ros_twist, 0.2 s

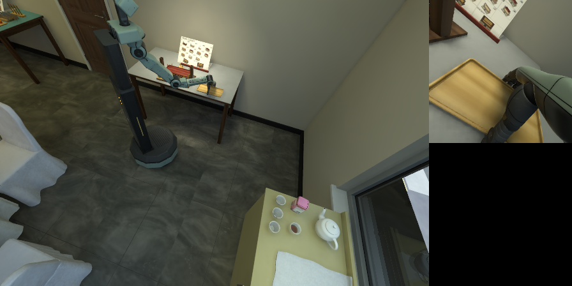R 738 -121 12, 3 1 -100, 81 58 3, 115, tips 19 -26 141, 28 137 144, 5 135 146, -16 136 141. Base. Camera -365 -1428 1303, 43 42 -80, 79 -60 10

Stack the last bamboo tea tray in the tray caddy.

twist: {linear: {x: 0.000, y: 0.000, z: 0.000}, angular: {x: 0.00, y: 0.00, z: 0.00}}
gripper: {position: 0.115}
thumb: {thumb_x: 0.000, thumb_y: 0.015, thumb_z: -0.005}
index: {index_x: -0.005, index_y: -0.010, index_z: -0.007}
middle: {middle_x: 0.000, middle_y: 0.019, middle_z: -0.024}
ring: {ring_x: 0.000, ring_y: 0.016, ring_z: -0.011}
cmd_vel: {linear: {x: 0.000, y: 0.000}, angular: {z: 0.00}}
